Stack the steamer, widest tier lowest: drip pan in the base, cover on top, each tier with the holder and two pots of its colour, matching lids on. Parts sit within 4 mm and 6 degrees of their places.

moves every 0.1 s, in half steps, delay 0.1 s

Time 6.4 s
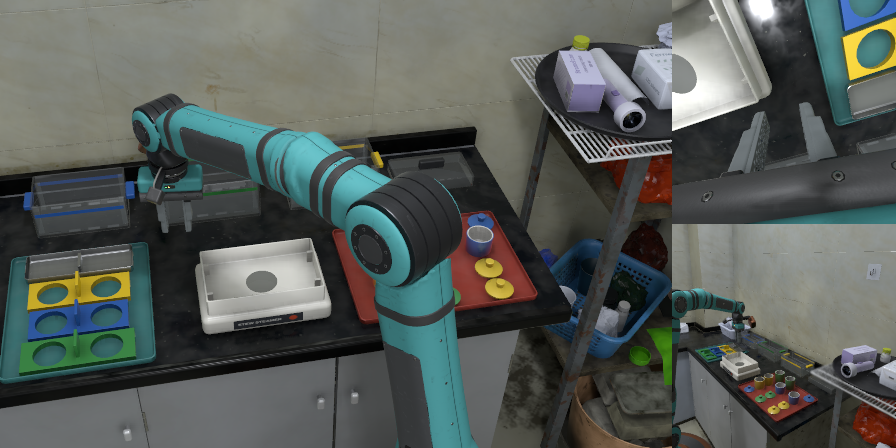C540 R432752547500600500401500488032

R369538516502492501500
R369538516502490501500
R369538516500490503500
R371540517500490503500
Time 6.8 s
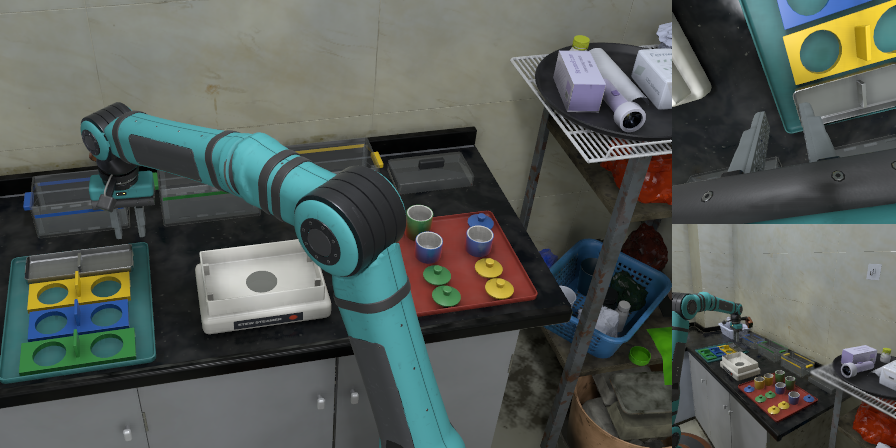C540 R409759550501600500402501483032

R378544515499492502500
R392546513500492500500
R423546509
R455540506
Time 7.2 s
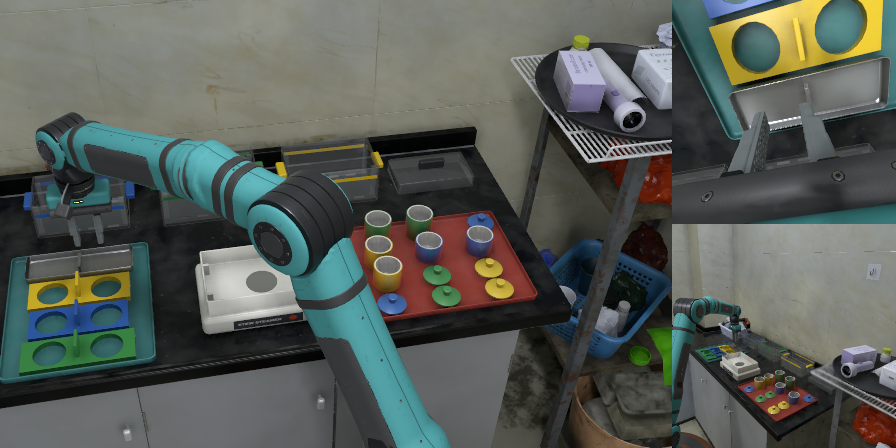C540 R388768552501600500403501477032

R482524501
R494510498500500503500
hold
hold
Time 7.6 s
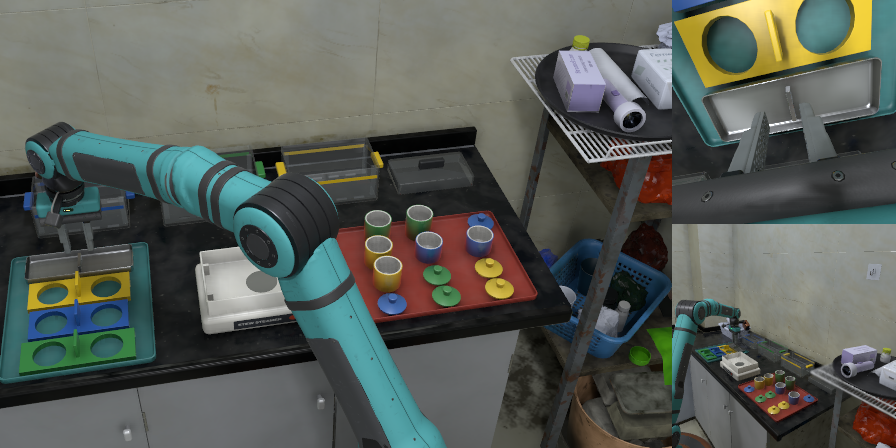C540 R384772553500600500403500477032

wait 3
R502494497
R502492497
hold
hold
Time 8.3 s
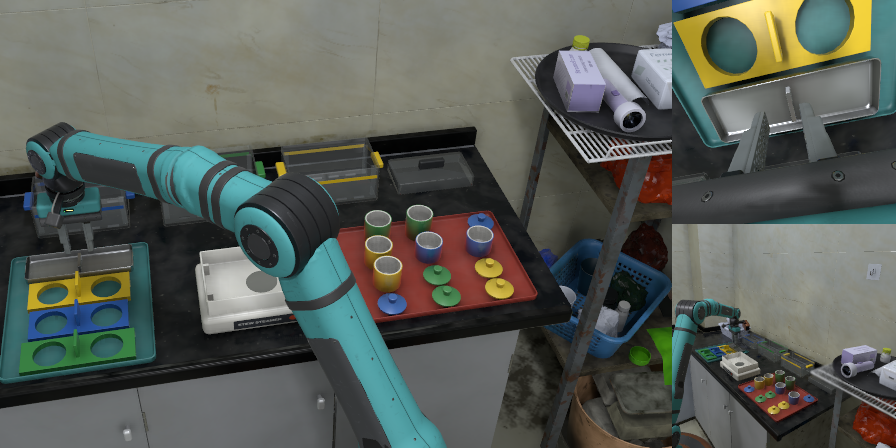C540 R384772553500600500403500477032

hold
R496510502
R491524505
R488540509
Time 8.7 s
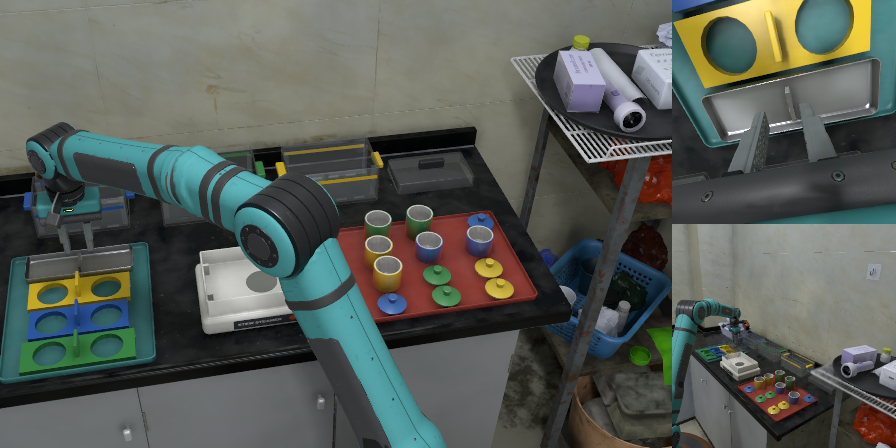C540 R384773553500600500403500477032

R491548508
R496546505
R500538500
R501528498
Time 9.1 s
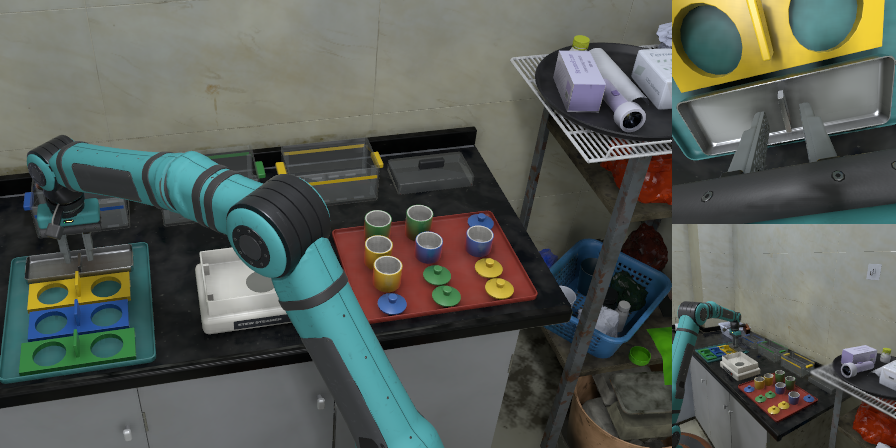C540 R382781555500600500403500477032

R501518498
R501508498
R501502498
hold
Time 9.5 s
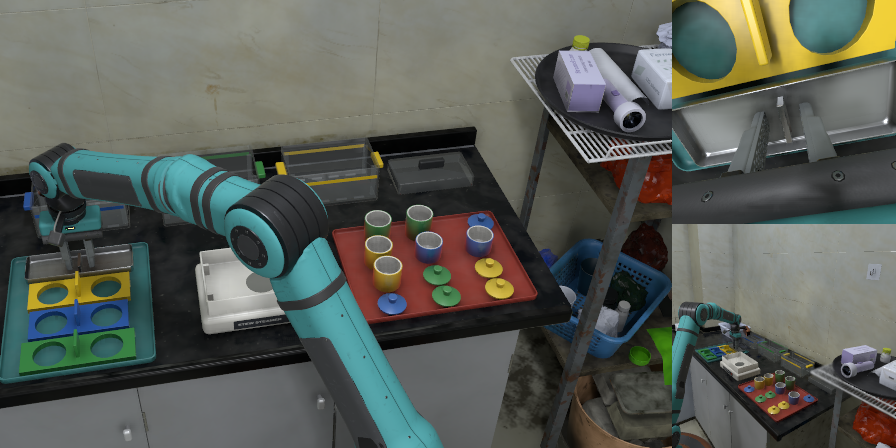C540 R382785555500600500403500477032

R501498498500500500468
hold
hold
hold
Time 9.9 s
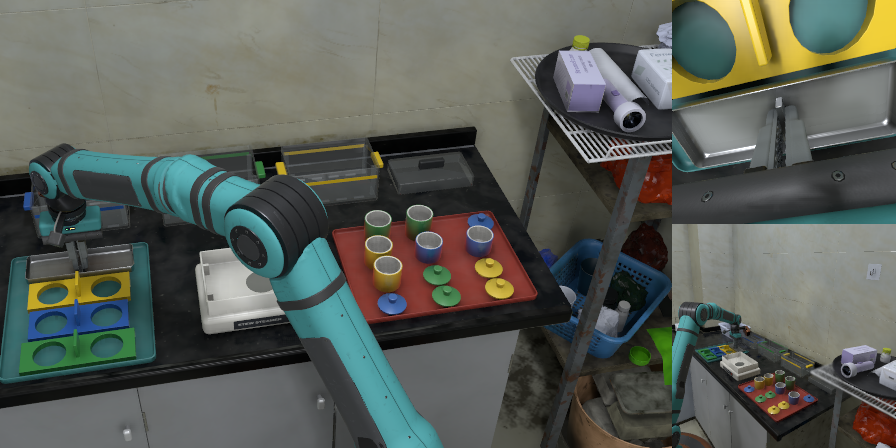C540 R382785555500600500403500477005

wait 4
R502480497
R505460496
R519428495
R537408491
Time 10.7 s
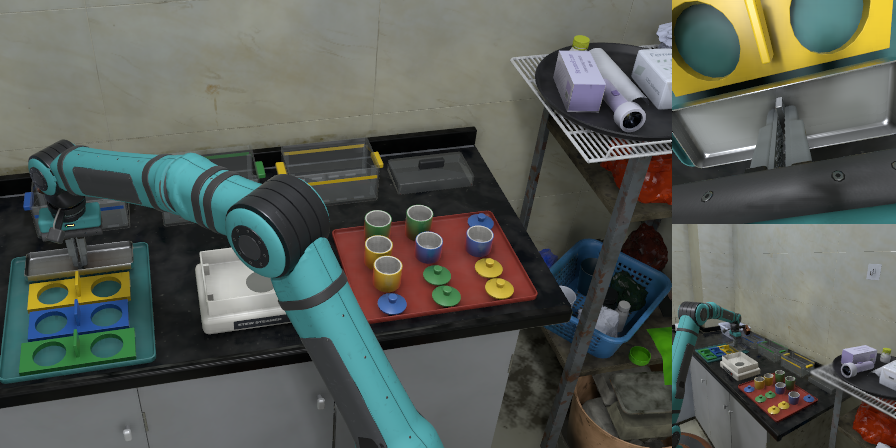C540 R383782555500600500403500477005

R565400487
R589408483
R610426479
R619442476
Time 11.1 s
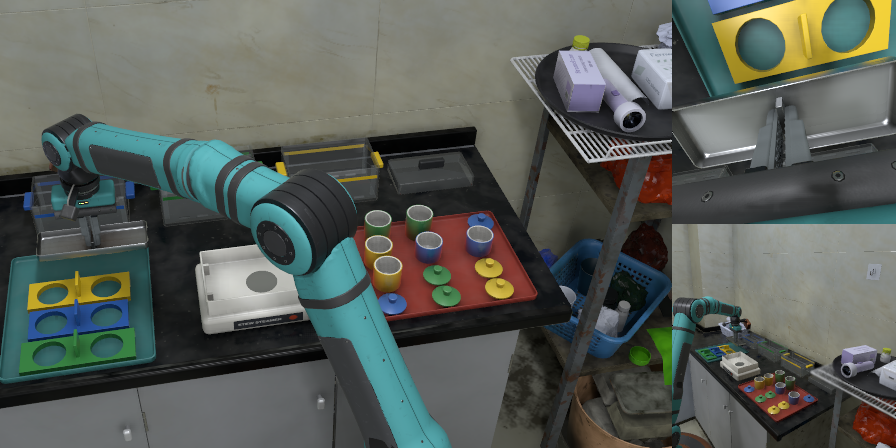C540 R394766553500600500403499477005

R626456474
R629466473
R632474473494500498500
R633480471490500497500
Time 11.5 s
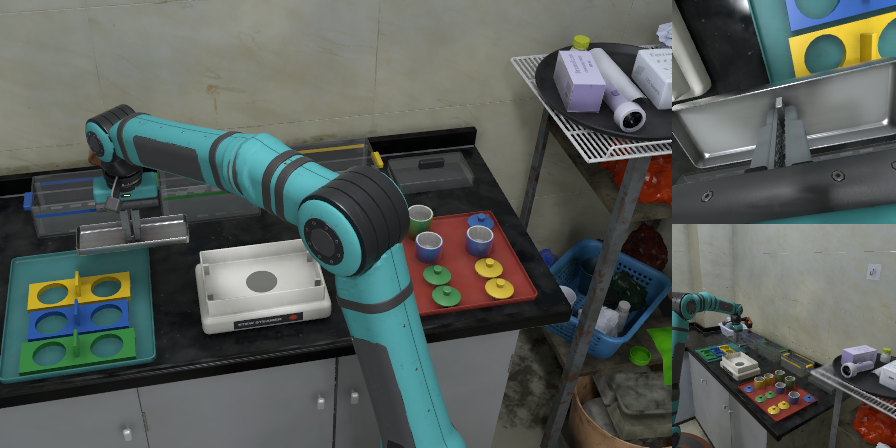C540 R416759548499600500403499477005

R634484470485500496500
R634484470484500495500
R633484468484500495500
R633486468484500495500
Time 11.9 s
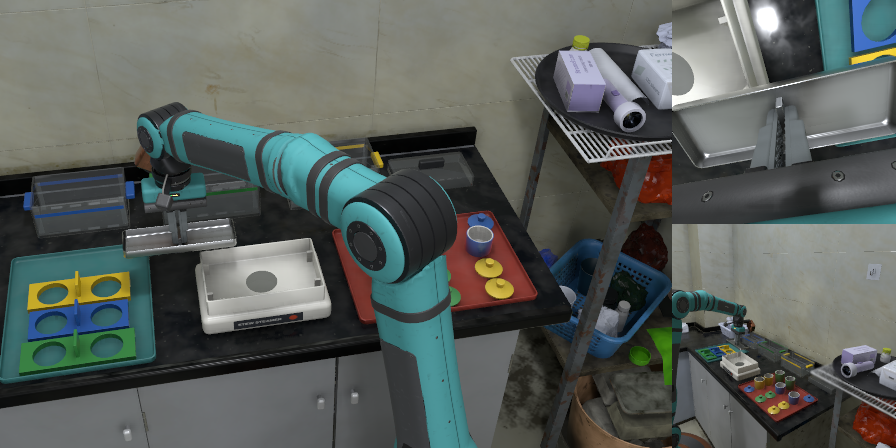C540 R439756544501600491403499477005

R634486470484500495500
R633488471486500495500
R626498474
R612512475
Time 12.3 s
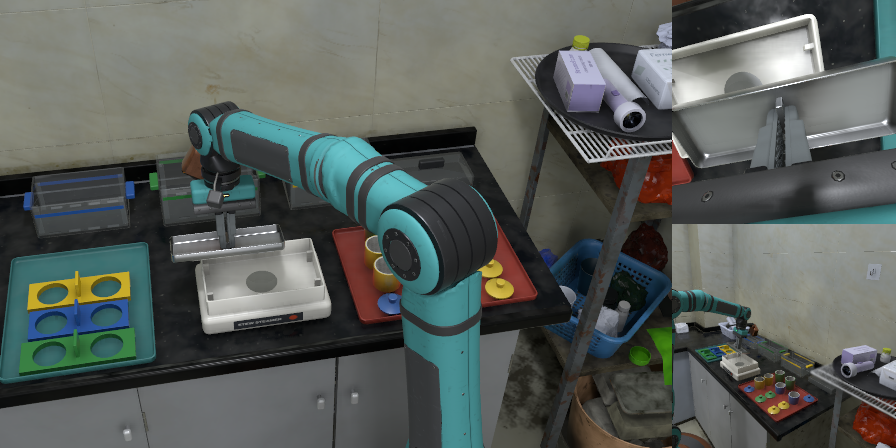C540 R462755539504598482403499477005

R582524482
R549530489
R521524496
R508510499500500500500
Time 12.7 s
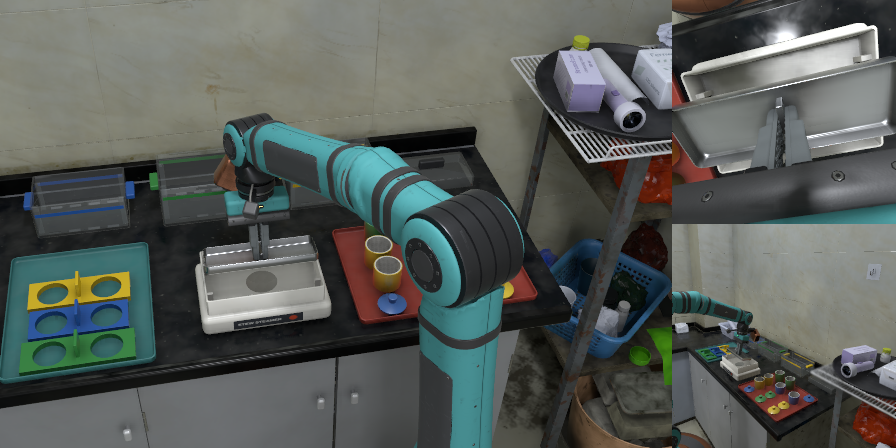C540 R475759536504598481403500477005

R504500498
hold
hold
hold
R497506500
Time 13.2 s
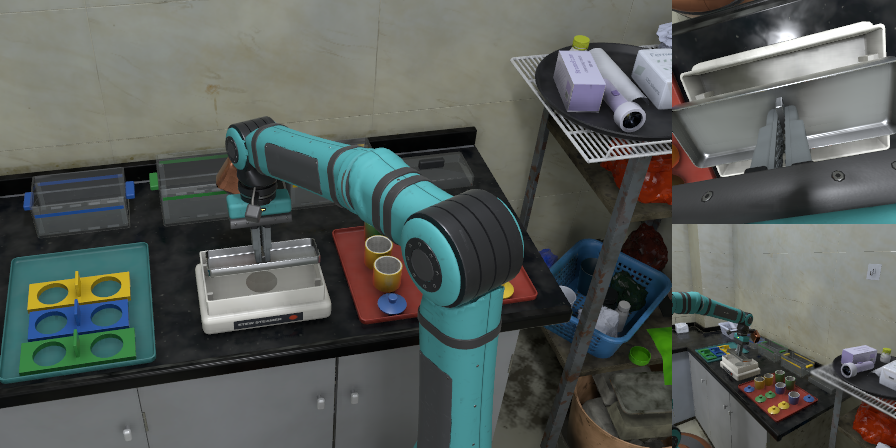C540 R475760536504598481403500477005

R493516502
R495526504
R497532500
R500528500
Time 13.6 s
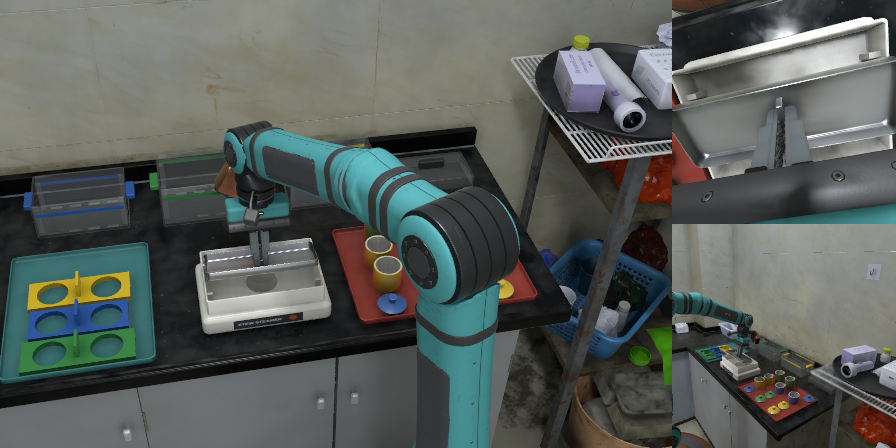C540 R474764537504598481403500477005

R500522500502500501500
R499516504506500502500
R501512506515500504500
R502514501522500504500
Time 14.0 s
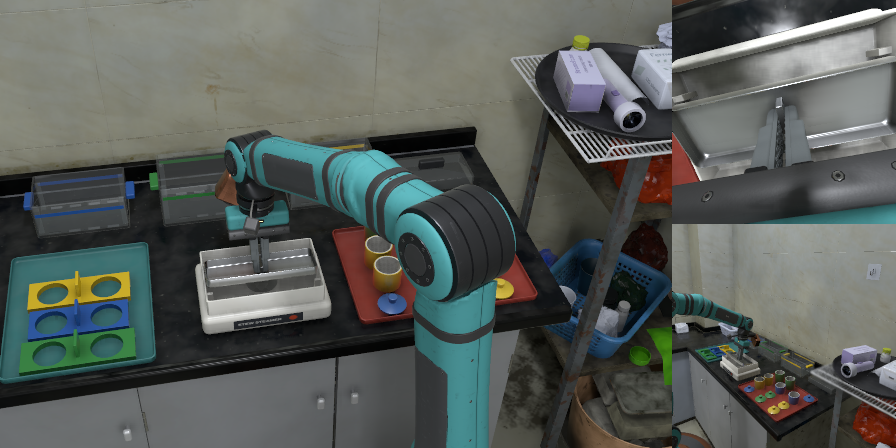C540 R474768537504598483403500477005

R502518497526500505500
R501522496524500505500
R501522496518500506500
R501520496510500503500
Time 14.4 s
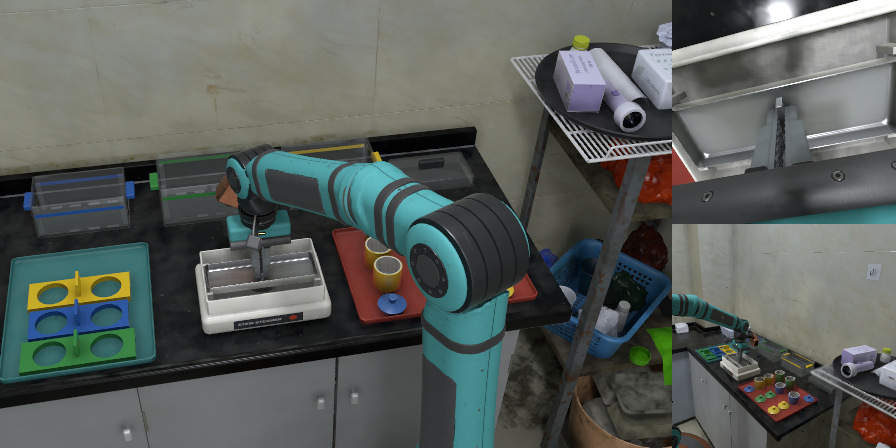C540 R474772537501600497403500477005

R502516497
hold
R501502498
hold
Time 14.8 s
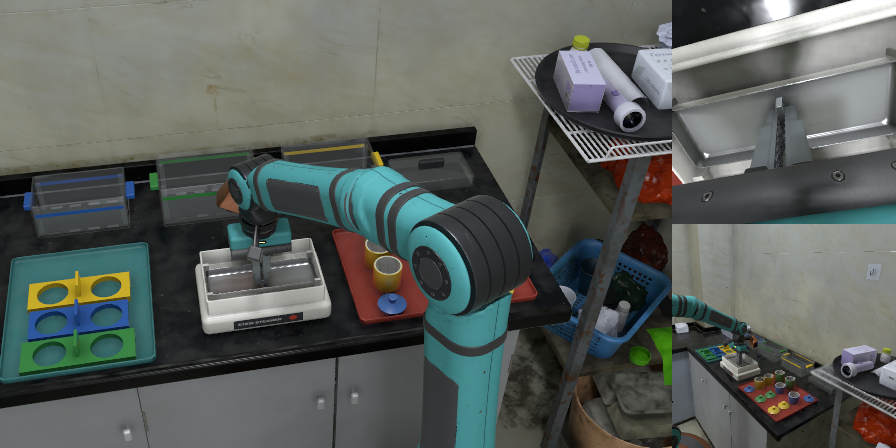C540 R474775537500600500403500477005

hold
R501498498500500500513
hold
hold
hold
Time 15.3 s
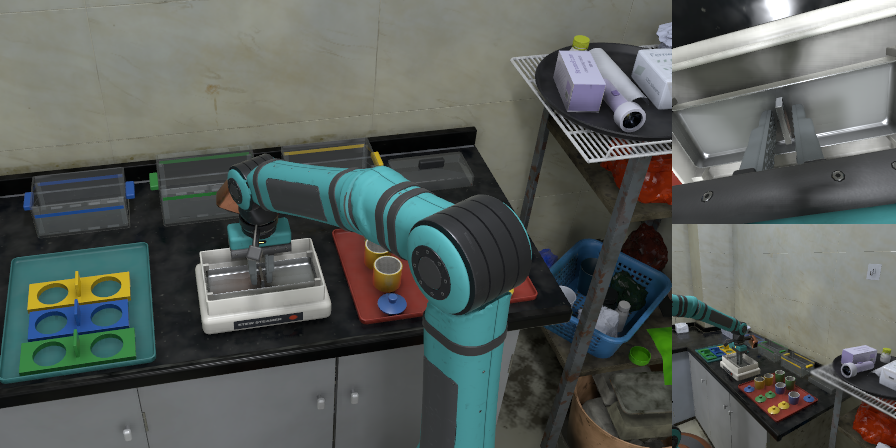C540 R474775537500600500403500477018

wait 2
R501480498
R499460502500502500500
R492436514500512500500
R484424531500526500540
R477432546500538500540
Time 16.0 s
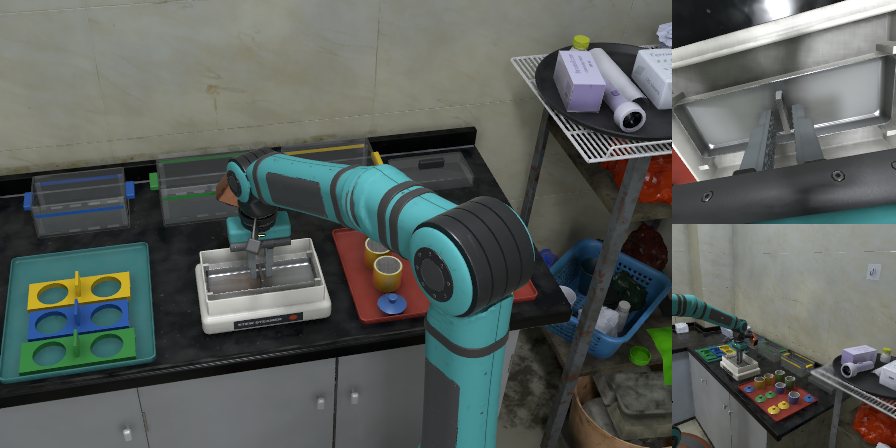C540 R474770538500600500402500479018

R471448554500544500540
R469462557500546500540
R469468557500546500529
R471468558502546501500
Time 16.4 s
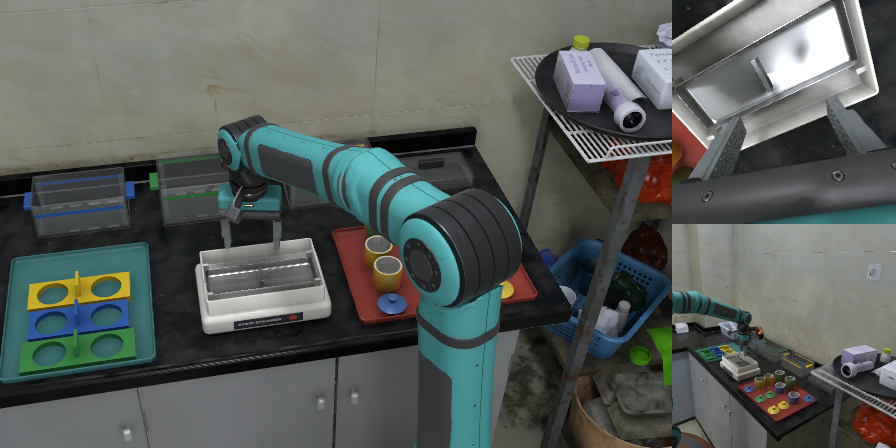C540 R469760547500600499400500504091

R471470558502546501500
R471470558500548500500
R469470557500548500500
R469468557500548500500
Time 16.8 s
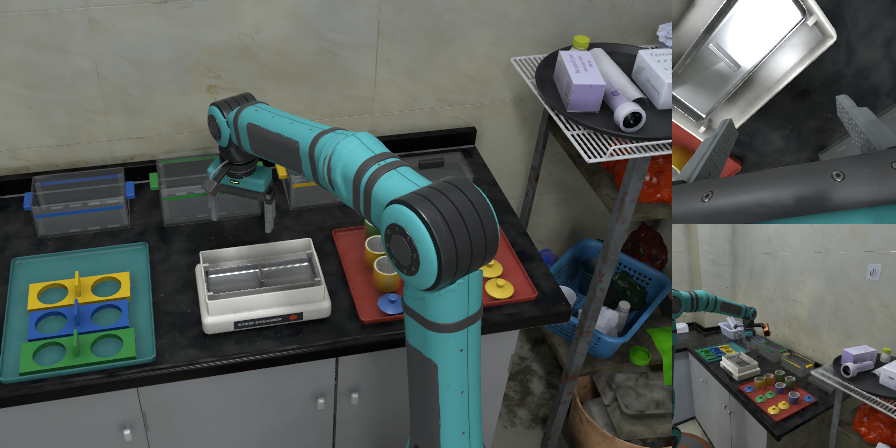C540 R464755557500600500405500532099

R469468557501546498500
R471470558501546498500
R471470558500546500500
R471470558500548500500
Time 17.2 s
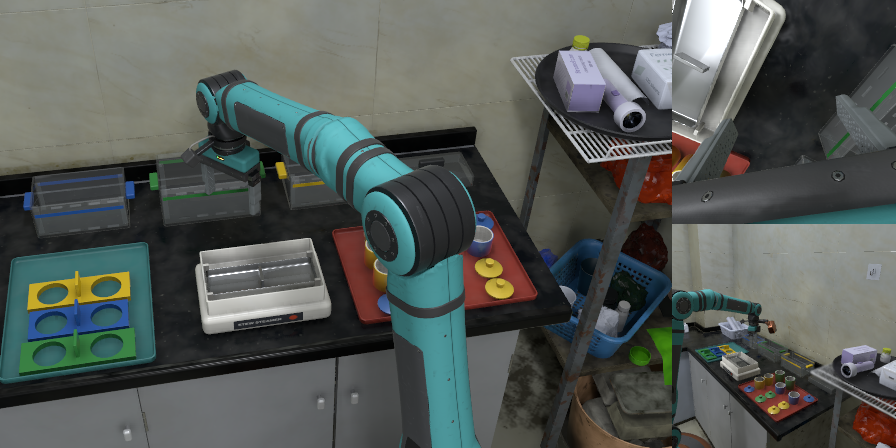C540 R458750568500600500418500558099

R469468557502548501500
R469470557502548501500
R470468555500546500500
R471470558500546500500
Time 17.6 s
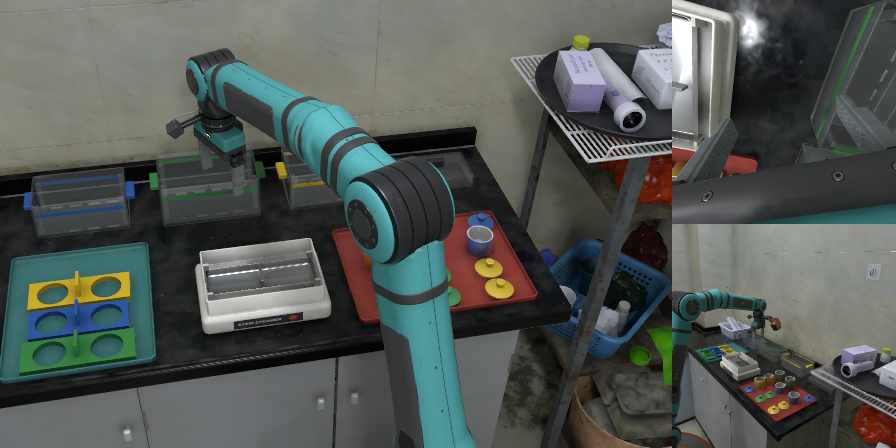C540 R452745578500600500438500579099

R469470557500546500500
R470474555500544500500
R473482548500540500500
R482500537500530500500
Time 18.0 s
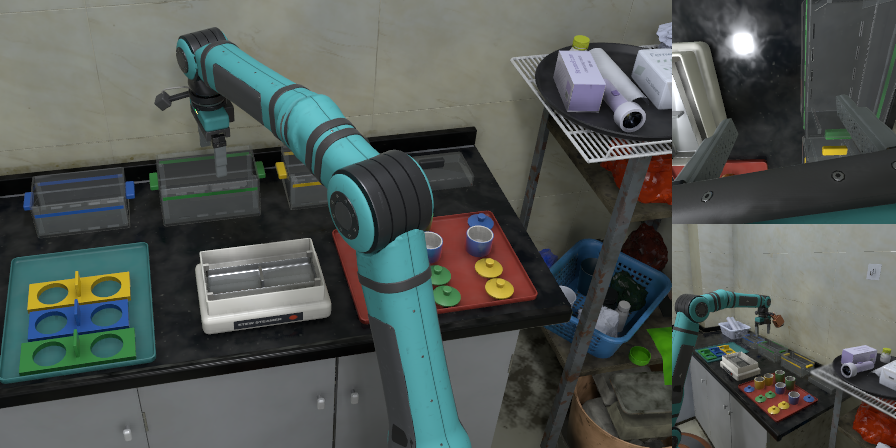C540 R447740588500600500463500593099

R489516521500520500500
R494516511502510501500
R498510503
hold
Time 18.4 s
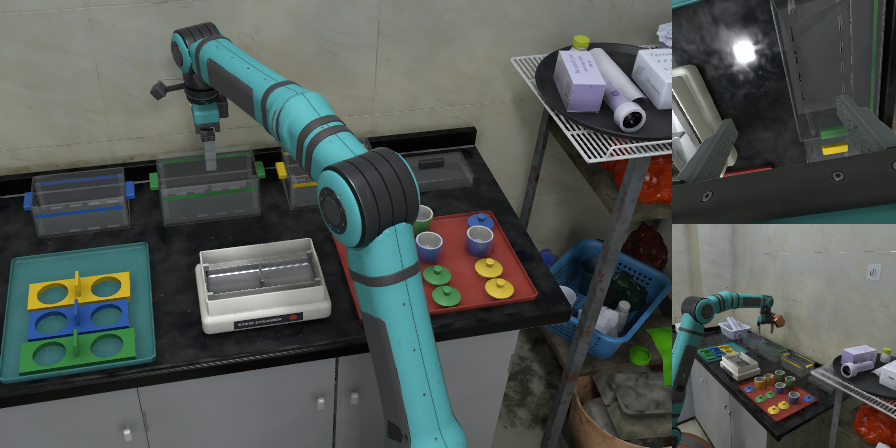C540 R444742594500600500477500597099

R502498497500500500500
hold
hold
R500512500500500500460
R499532504500500500460
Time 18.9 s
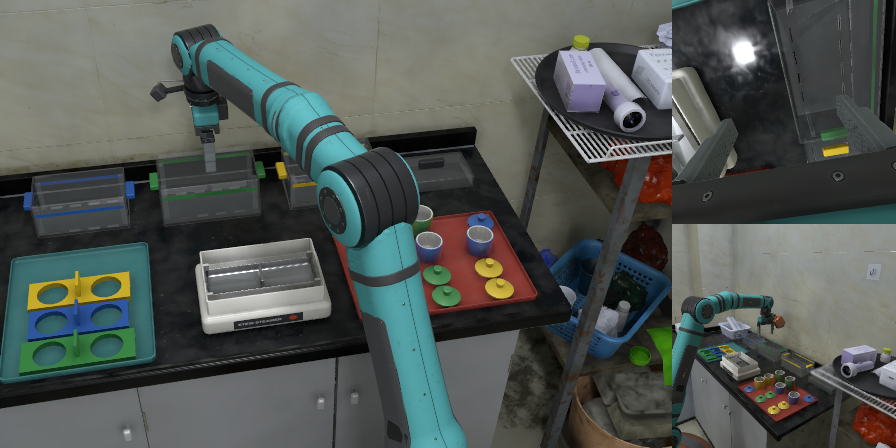C540 R444743594500600500477500597099

R498560506500500500460
R498580506500500500465
R499588502
R500584500
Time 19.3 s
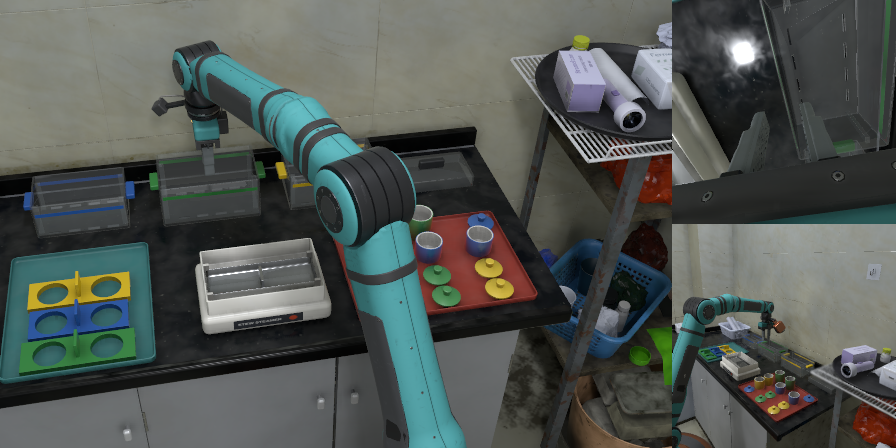C540 R443754595500600500477500597032

R501574498
R501564498
R501552498
R502542497
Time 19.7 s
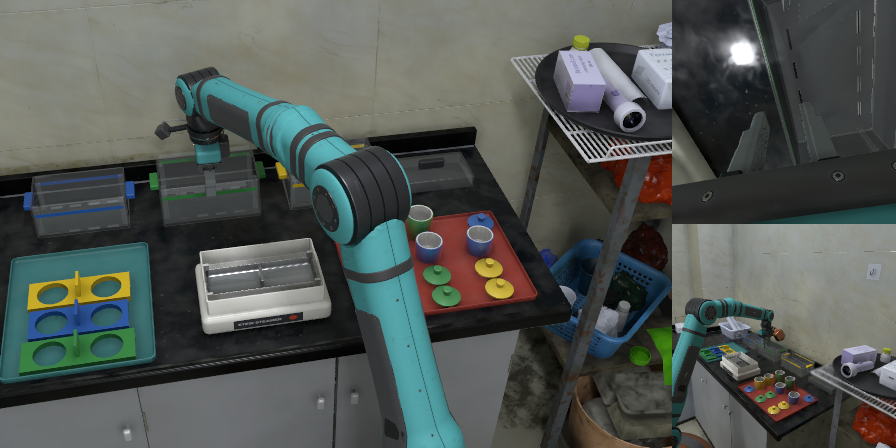C540 R443767595500600500477500597032

R501528498
R501518498
R501508498
hold
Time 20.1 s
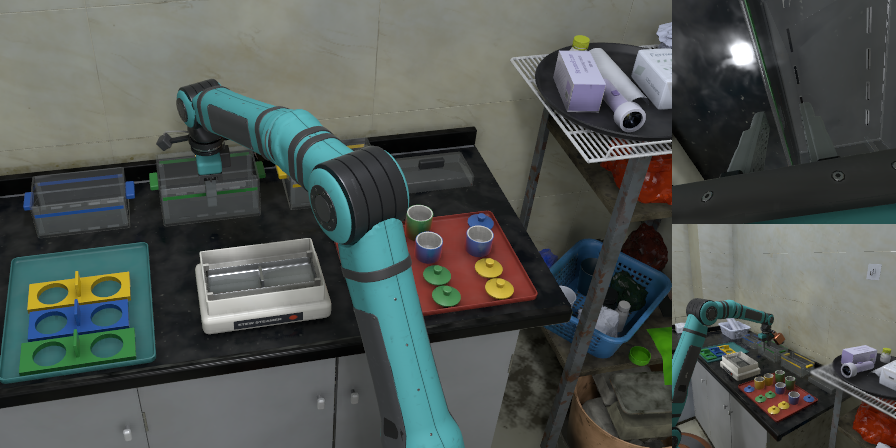C540 R443773595500600500477500597032

hold
R501496498502500501468
hold
hold
hold
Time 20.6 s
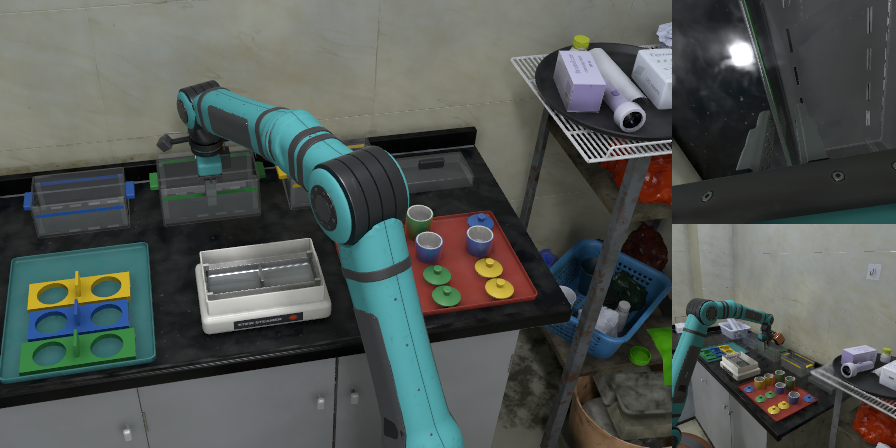C540 R443773595500600500477500597011

hold
hold
R502482497
R503464492
R510434480
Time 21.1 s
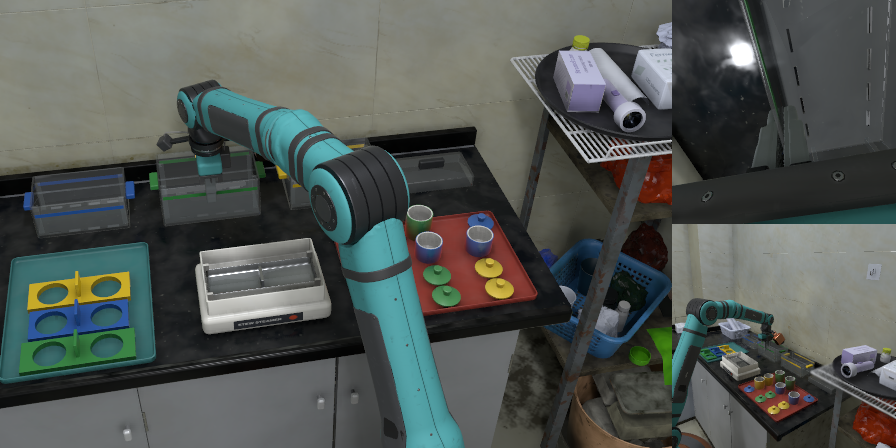C540 R443772595500600500477500597003

R519416459
R533410434
R541422413
R548436398
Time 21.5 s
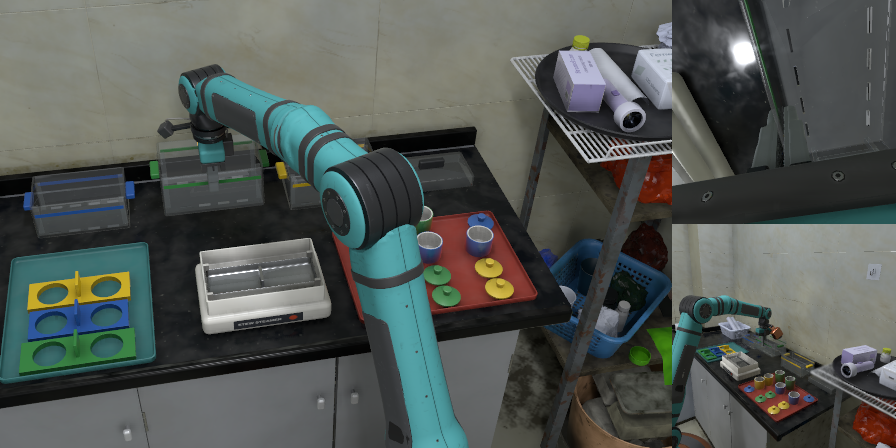C540 R447759588500600500477500597003

R551452391
R554462387
R556468384
R556470384
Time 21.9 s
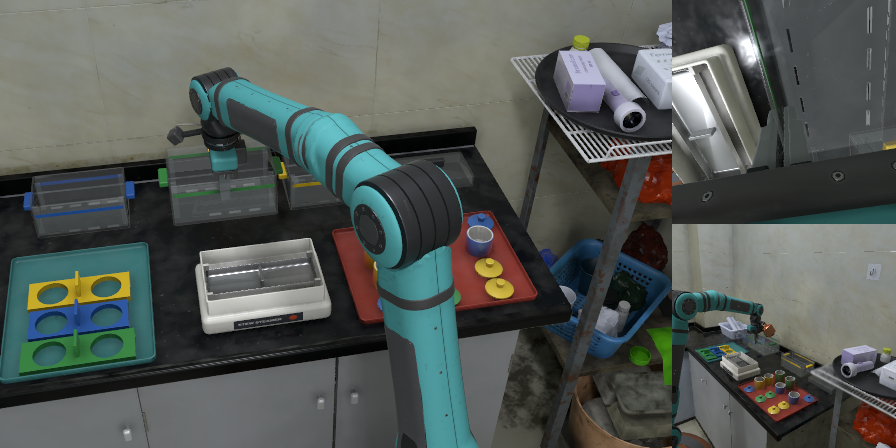C540 R456751569500600500477500597003

R556472384
R555474383
R555474383
R555474383
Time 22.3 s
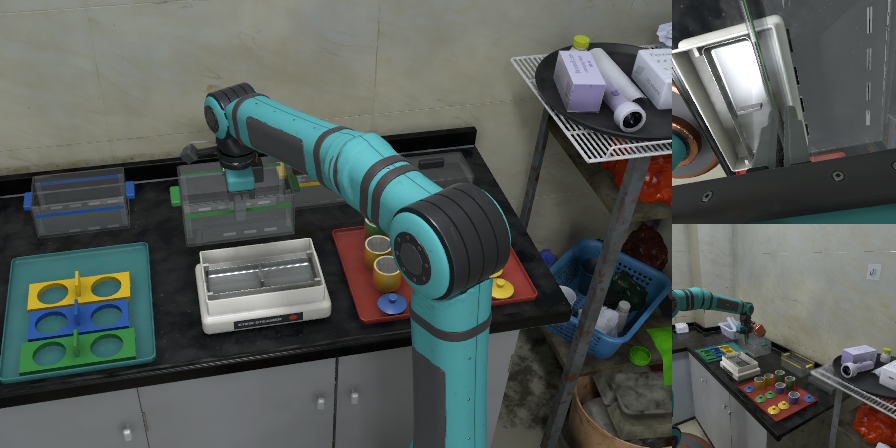C540 R465747549500600500477500597003

R556476384
R553486392
R547500403
R534516430
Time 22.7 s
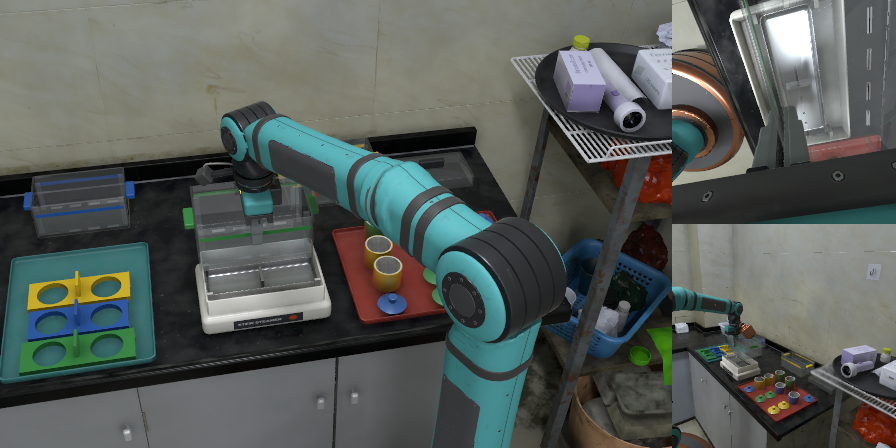C540 R475745529500600500477500597003

R520524457
R509520482
hold
hold
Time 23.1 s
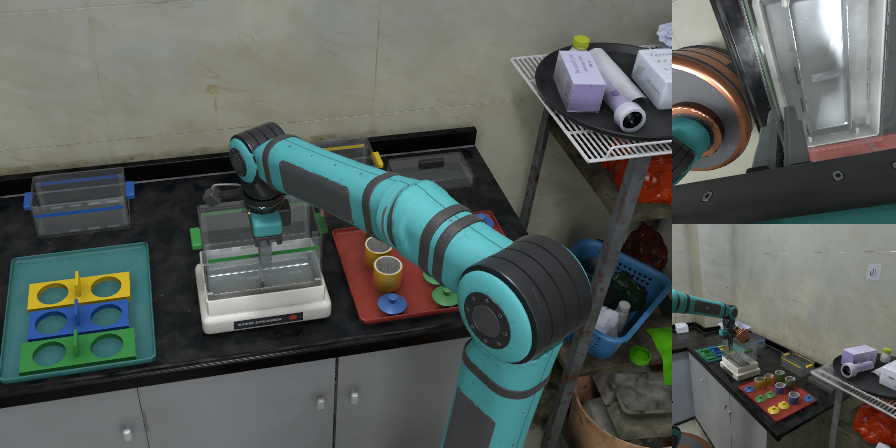C540 R478749522500600500477500597003

hold
R501506498
R501518498
R501524498
R501524498
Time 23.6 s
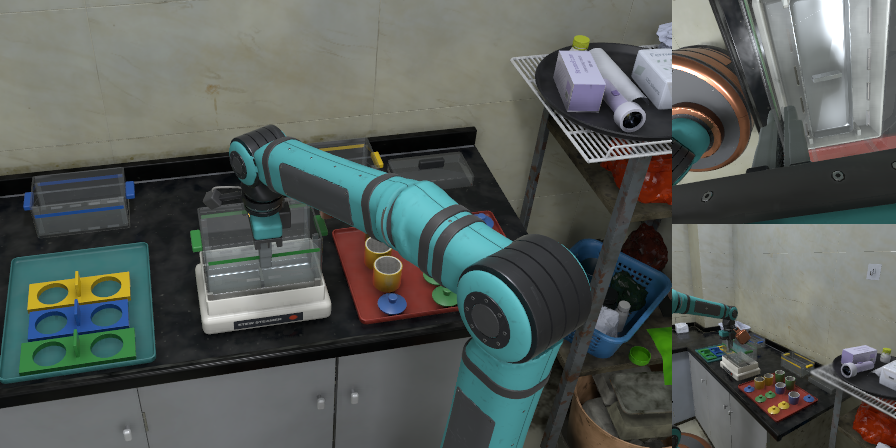C540 R478750522500600500477500597003

R501518498
R501512498
R501506498
hold
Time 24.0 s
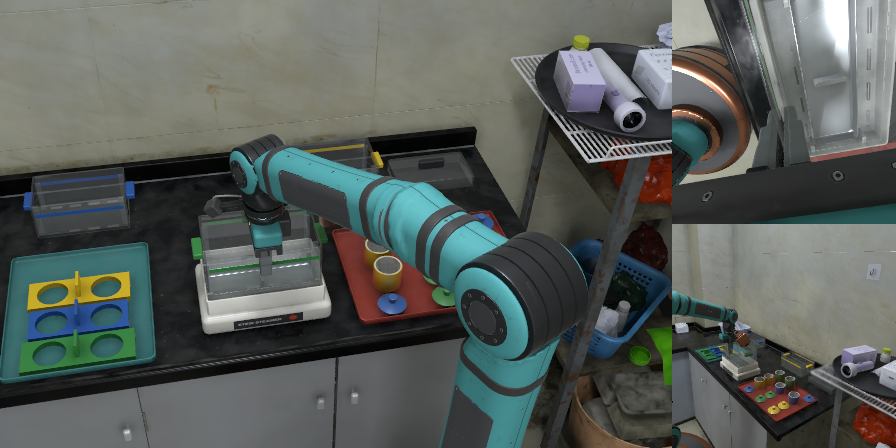C540 R478755522500600500477500597003

hold
hold
R501498498500500500515
hold
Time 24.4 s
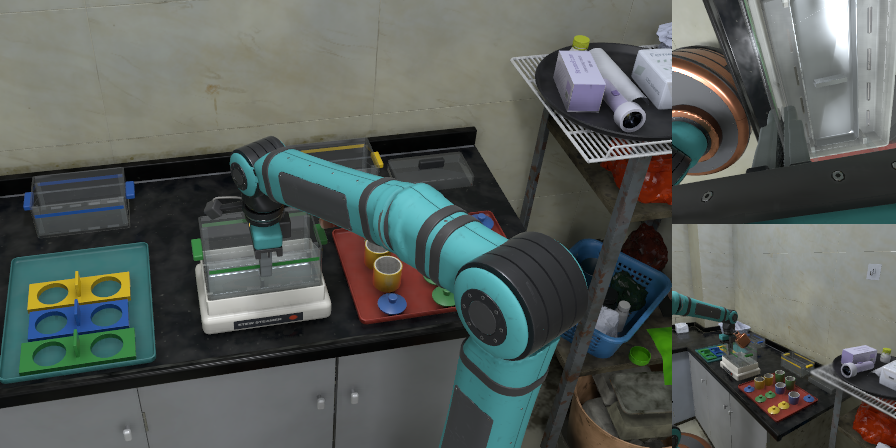C540 R478755522500600500477500597003

hold
hold
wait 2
R501480498
R500460497
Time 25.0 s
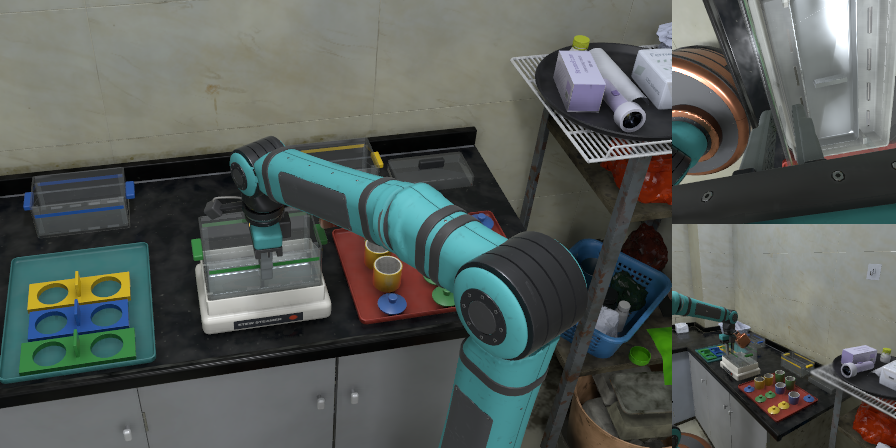C540 R478755522500600500477500597018

R494426495500496500500
R483404492500490500514
R460402487500478500500
R439416481500466500500
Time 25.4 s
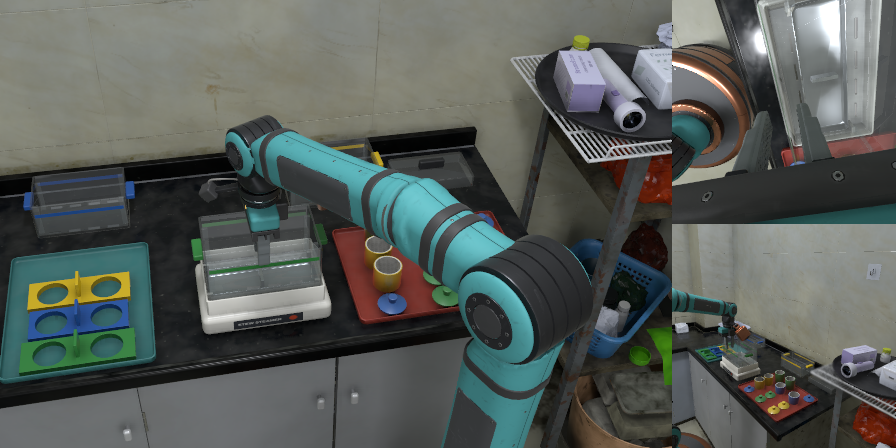C540 R476743522500600500474500597032

R425446476500458500500
R420472473500454500500
R418494472500454500500
R417508474499454502500
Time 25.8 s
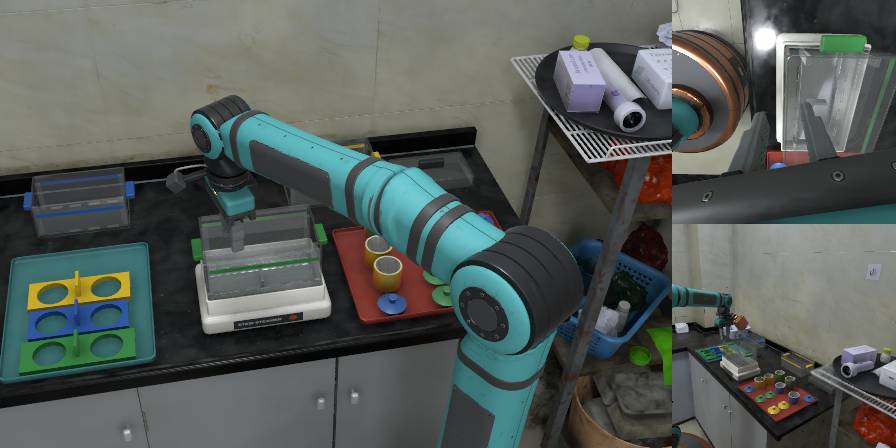C540 R463734518501600500451500587032

R417518474499454502500
R418526472500454503500
R418530472502454501500
R418536472502454501500
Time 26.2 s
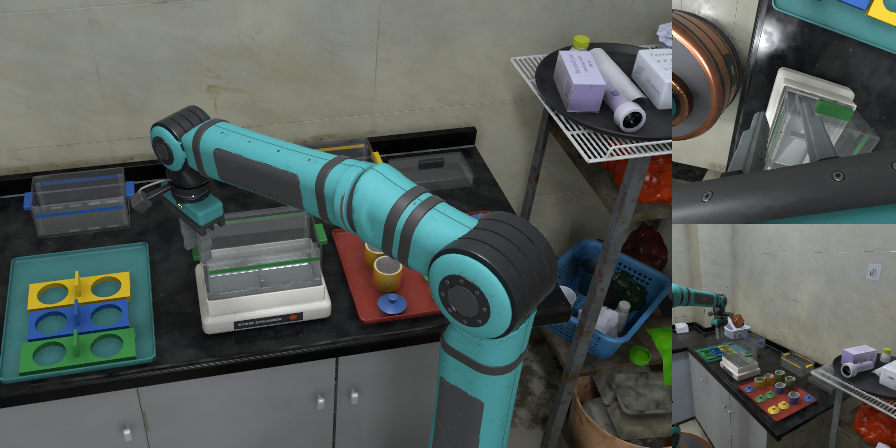C540 R449738514500600500429500570032

R418538475499454502500
R420540473499456502500
R418540472499456502500
R418540472500454500500
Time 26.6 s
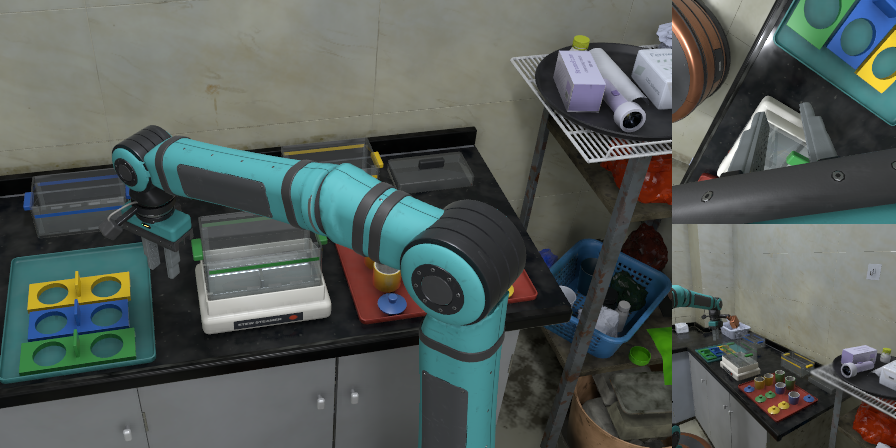C540 R434745509500600500412500548032

R418540472500454500500
R417540474500454503500
R420540473500456503500
R418540472500454503500
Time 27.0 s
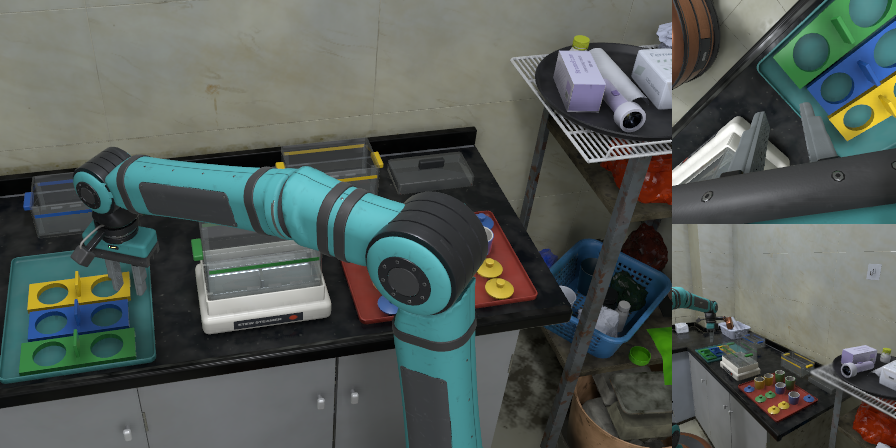C540 R419752505500600500402500521032

R418540472500454500500
R418540472500456500500
R423544476499458502500
R430548479499462502500
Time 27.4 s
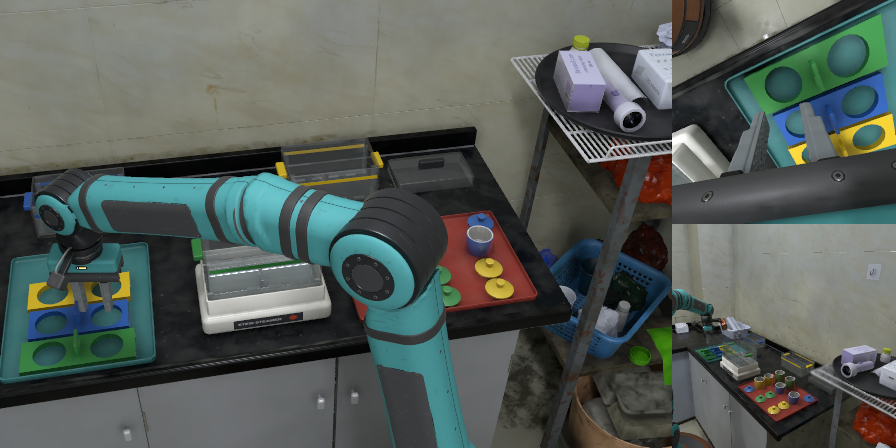C540 R405760500501600500400501494032

R449546484500472503500
R471542488502484501500
R489526494
R498512496500498500500
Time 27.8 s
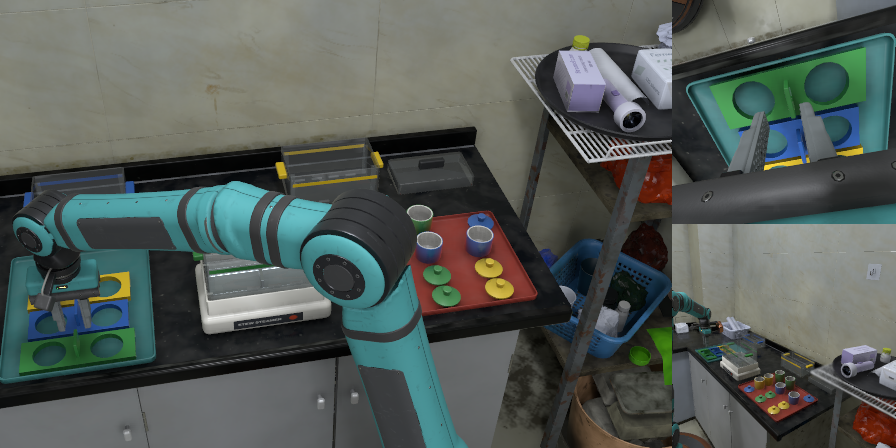C540 R396768498500600500402500478032

hold
hold
hold
R496510502
R492524504
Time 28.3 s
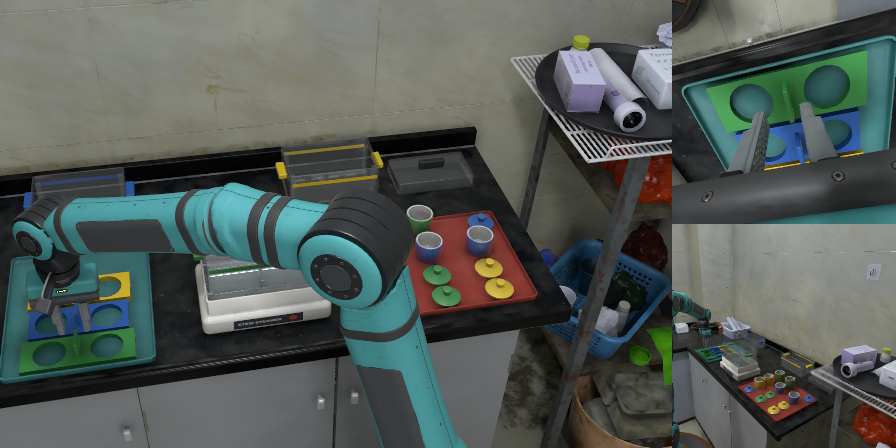C540 R396769498500600500403500478032

R493538502499498502500
R497544500
R501542498
R501536498
